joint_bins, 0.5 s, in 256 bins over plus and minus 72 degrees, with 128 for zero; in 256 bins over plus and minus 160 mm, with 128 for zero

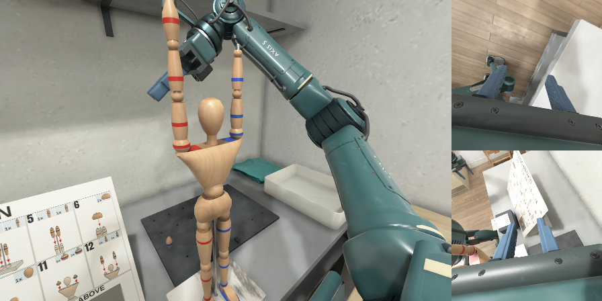R joints 121 49 -75 74 -46 93 -32, 466 -195 447, 16 72 -67, 98 -22 0, 34. L joints 126 4 99 126 -114 -61 -25, 182 511 101, 1 0 -100, 99 10 1, 66. Torso joints 295. Base. Head -40 20. Camera 101 -60 464, 72 -60 -34, -64 -77 0

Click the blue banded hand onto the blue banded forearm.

102 139 124 143 131 115 98 79 128 128 128 128 128 128 128 152 128 128 128 128 128 128
